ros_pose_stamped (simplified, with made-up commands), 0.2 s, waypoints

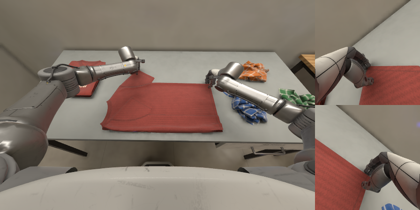R 679 -349 831, 0 0 -100, 100 0 0, 30, tips 15 28 134, 25 74 136, 7 73 136, -11 74 131. L 814 149 830, 0 0 -100, -100 1 0, 36, tips 14 -25 134, 25 -77 136, 6 -77 135, -12 -78 132. Base. Head 0 57. Camera 126 -1 1435, 54 0 -84, 0 -100 0
right_pose: {position: {x: 0.6793, y: -0.3492, z: 0.8311}, orientation: {x: -0.708, y: -0.706, z: 0.000, w: 0.000}}
right_gripper: {position: 0.0296}
right_thumb: {thumb_x: 0.0148, thumb_y: 0.0279, thumb_z: 0.1340}
right_index: {index_x: 0.0245, index_y: 0.0738, index_z: 0.1355}
right_middle: {middle_x: 0.0067, middle_y: 0.0735, middle_z: 0.1356}
right_ring: {ring_x: -0.0111, ring_y: 0.0743, ring_z: 0.1314}
left_pose: {position: {x: 0.8141, y: 0.1493, z: 0.8303}, orientation: {x: 0.704, y: -0.711, z: 0.002, w: 0.001}}
left_gripper: {position: 0.0361}
left_thumb: {thumb_x: 0.0143, thumb_y: -0.0246, thumb_z: 0.1343}
left_index: {index_x: 0.0247, index_y: -0.0770, index_z: 0.1355}
left_middle: {middle_x: 0.0064, middle_y: -0.0768, middle_z: 0.1348}
left_ring: {ring_x: -0.0118, ring_y: -0.0780, ring_z: 0.1317}
base: {forward: 0.0000, left: 0.0000, turn_left: 0.000}
head: {pan: 0.000, tilt: 1.001}

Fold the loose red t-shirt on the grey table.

right_pose: {position: {x: 0.6776, y: -0.3489, z: 0.8218}, orientation: {x: -0.708, y: -0.706, z: -0.003, w: 0.001}}
right_gripper: {position: 0.0295}
right_thumb: {thumb_x: 0.0147, thumb_y: 0.0277, thumb_z: 0.1340}
right_index: {index_x: 0.0251, index_y: 0.0736, index_z: 0.1357}
right_ring: {ring_x: -0.0111, ring_y: 0.0754, ring_z: 0.1314}
left_pose: {position: {x: 0.8135, y: 0.1491, z: 0.8161}, orientation: {x: 0.704, y: -0.711, z: -0.002, w: -0.001}}
left_gripper: {position: 0.0351}
left_thumb: {thumb_x: 0.0144, thumb_y: -0.0246, thumb_z: 0.1340}
left_index: {index_x: 0.0252, index_y: -0.0768, index_z: 0.1349}
left_middle: {middle_x: 0.0064, middle_y: -0.0769, middle_z: 0.1348}
base: {forward: 0.0005, left: 0.0007, turn_left: 0.000}
